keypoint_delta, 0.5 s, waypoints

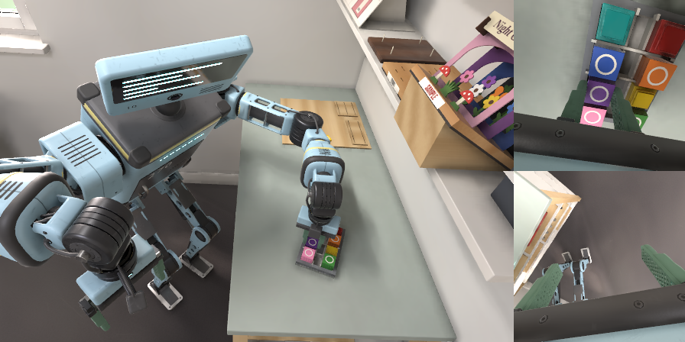R -197 585 258, 0 100 0, -63 0 -78, 110. L 210 810 539, 1 100 -1, 93 -1 -36, 33. Base. Camera 856, 4 70 72, 100 -5 0

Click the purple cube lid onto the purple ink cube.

R500500500 L500500500516500494484501506 B500500500
